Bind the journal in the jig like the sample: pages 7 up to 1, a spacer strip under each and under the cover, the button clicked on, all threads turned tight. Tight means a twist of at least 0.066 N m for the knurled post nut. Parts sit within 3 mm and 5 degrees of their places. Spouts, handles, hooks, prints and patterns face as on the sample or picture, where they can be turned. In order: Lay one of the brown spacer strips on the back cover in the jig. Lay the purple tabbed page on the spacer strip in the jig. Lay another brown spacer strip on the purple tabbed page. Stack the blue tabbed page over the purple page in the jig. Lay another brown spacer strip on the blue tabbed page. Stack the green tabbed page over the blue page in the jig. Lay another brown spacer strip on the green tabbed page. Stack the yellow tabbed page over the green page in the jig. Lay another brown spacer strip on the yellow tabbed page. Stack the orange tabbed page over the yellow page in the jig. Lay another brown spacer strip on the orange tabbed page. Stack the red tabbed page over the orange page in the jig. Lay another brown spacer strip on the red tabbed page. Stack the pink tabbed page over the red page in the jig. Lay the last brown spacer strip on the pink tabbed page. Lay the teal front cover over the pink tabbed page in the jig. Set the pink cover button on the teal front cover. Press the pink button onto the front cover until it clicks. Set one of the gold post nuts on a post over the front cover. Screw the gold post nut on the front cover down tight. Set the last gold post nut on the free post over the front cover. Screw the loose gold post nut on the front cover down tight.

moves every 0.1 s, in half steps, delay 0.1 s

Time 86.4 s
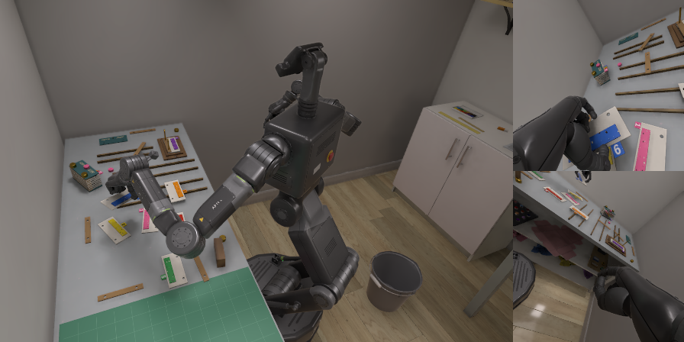C536 R537704632501600500403501476000t533578594i529610621m506540564r490538558l478538554e623684609 L394704492501600505590501457034t515486613i515420614m506455565r490458557l478459552e458684421

L521498623504450497500
L521498623504452497500
L522500621503452499500
L522500621504452500500
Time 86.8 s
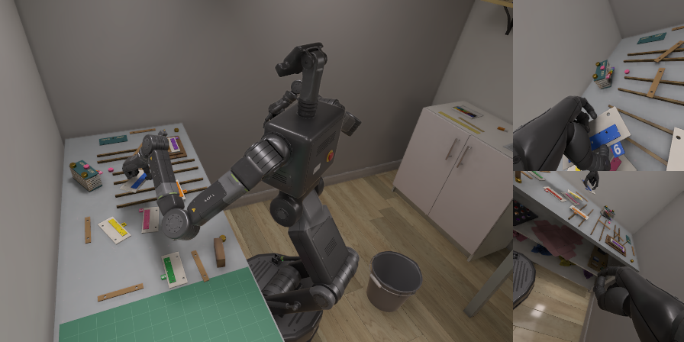C536 R537704632501600500403501476000t533578594i529610621m506540564r490538558l478538554e623684609 L398704517500600509599500490034t515486613i515420614m506455565r490458557l478459552e451692449

L523498619504450500500
L522500617504452500500
L522500612503454499500
L519500595503462499500
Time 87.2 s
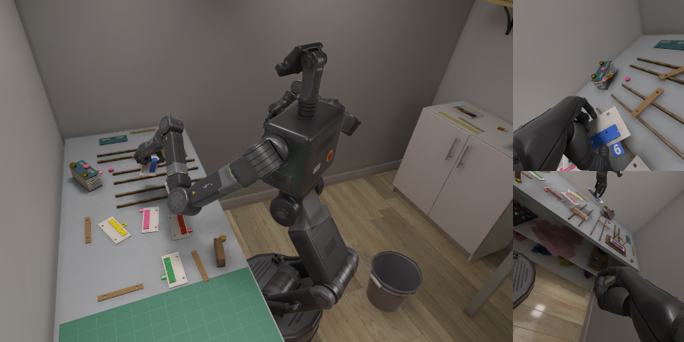C536 R537704633501600500403500476000t533578594i529610621m506540564r490538558l478538554e623684609 L403704541497599511597500523034t515486613i515420614m506455565r490458557l478459552e451693479

L516498578502468501500
L509500551502478501500
L506498529502486501500
L501498512
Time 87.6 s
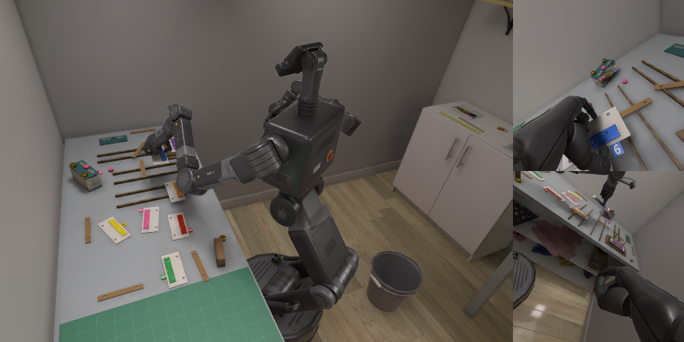C536 R537704633500600500403500476000t533578594i529610621m506540564r490538558l478538554e623684609 L406704556495599511590500543034t515486613i515420614m506455565r490458557l478459552e454689494

L501498503
hold
hold
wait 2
L498500495
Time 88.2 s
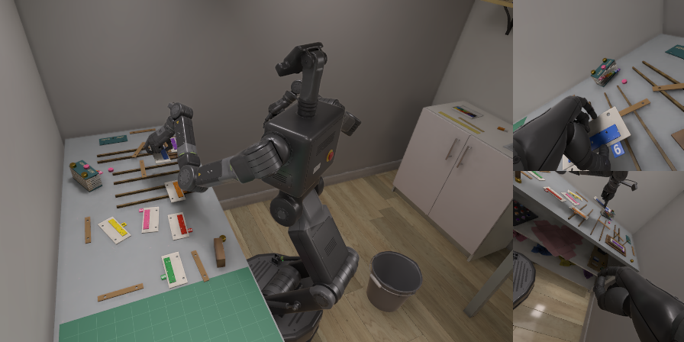C536 R537704633500600500403500476000t533578594i529610621m506540564r490538558l478538554e623684609 L406704557495599511590500544034t515486613i515420614m506455565r490458557l478459552e454689495

hold
hold
hold
hold
B504495500
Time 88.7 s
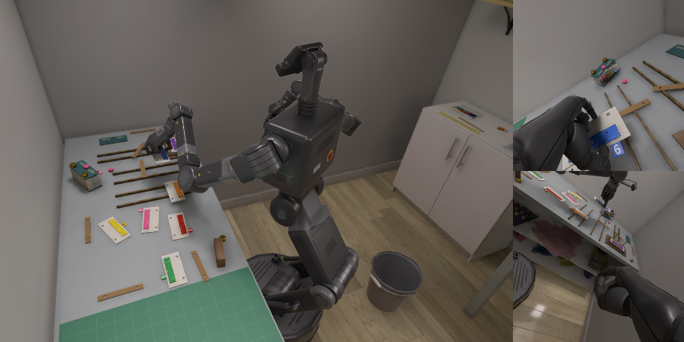C536 R537704633500600500403500476000t533578594i529610621m506540564r490538558l478538554e623684609 L406704557495599511590500544034t515486613i515420614m506455565r490458557l478459552e454689494

B512486499
B521475498
B529466497
B535458496
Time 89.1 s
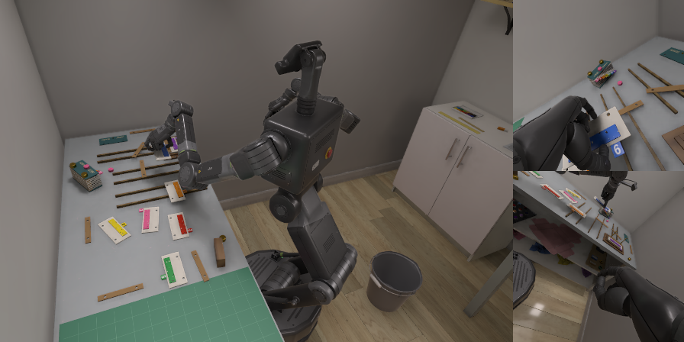C536 R537703643500600500403500476000t533578594i529610621m506540564r490538558l478538554e622684620 L405704568495599512590499544034t515486613i515420614m506455565r490458557l478459552e453689506

B540453496
B541451496
B542450496
B541451496
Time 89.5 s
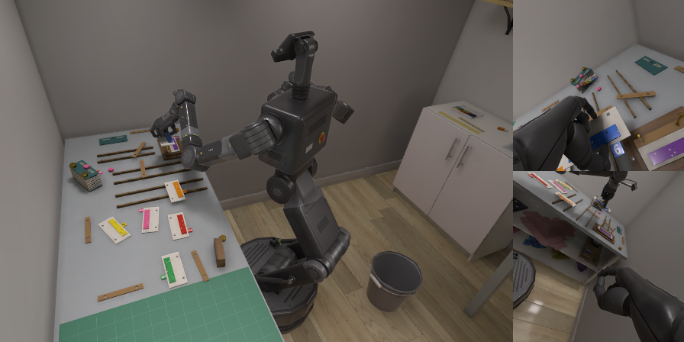C536 R537704671500600500403500478000t533578594i529610621m506540564r490538558l478538554e622684646 L404704598495599511591500542034t515486613i515420614m506455565r490458557l478459552e451689534

B537455496
B532462497
B527468498
B518478498
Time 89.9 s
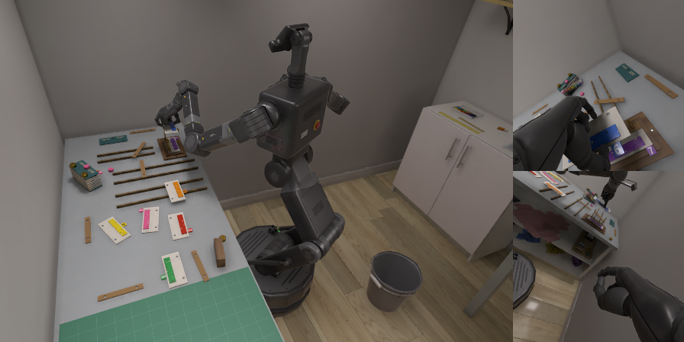C536 R536704694500600499402500478000t533578594i529610621m506540564r490538558l478538554e621684667 L403704621495599511591500542034t515486613i515420614m506455565r490458557l478459552e450690556

B509489499
hold
hold
hold
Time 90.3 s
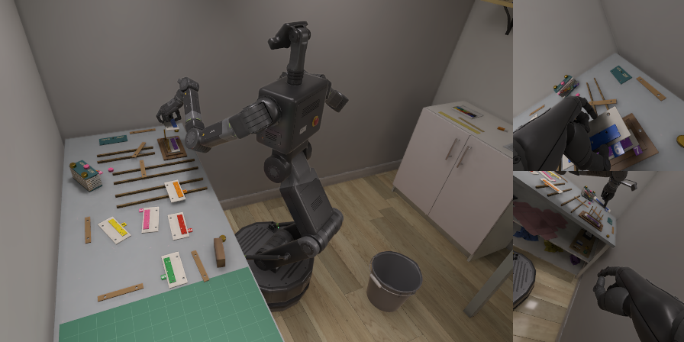C536 R536704696500600500402500479000t533578594i529610621m506540564r490538558l478538554e621684670 L403704624495599512591500542034t515486613i515420614m506455565r490458557l478459552e449690560

hold
L501500507500500500500
hold
hold
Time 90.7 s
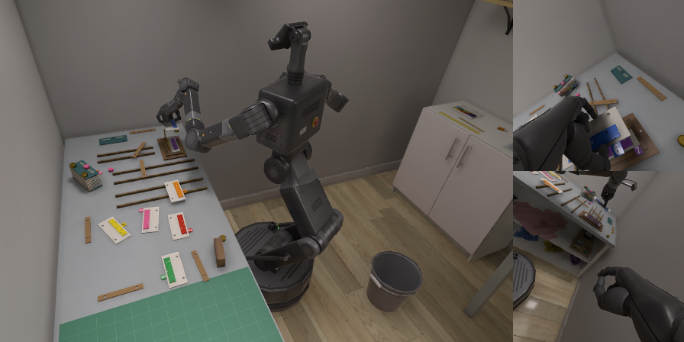C536 R537704697500600499402500479000t533578594i529610621m506540564r490538558l478538554e621684670 L403704625495599512591500542034t515486613i515420614m506455565r490458557l478459552e450689561

hold
hold
hold
L497506496
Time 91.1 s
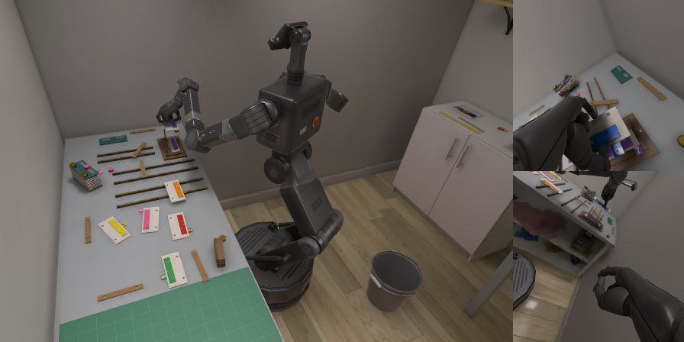C536 R536704696500600500402500479000t533578594i529610621m506540564r490538558l478538554e621684670 L403704624495599512591499542034t515486613i515420614m506455565r490458557l478459552e450689560

L494516495
L494532495
L497542496
L499542497
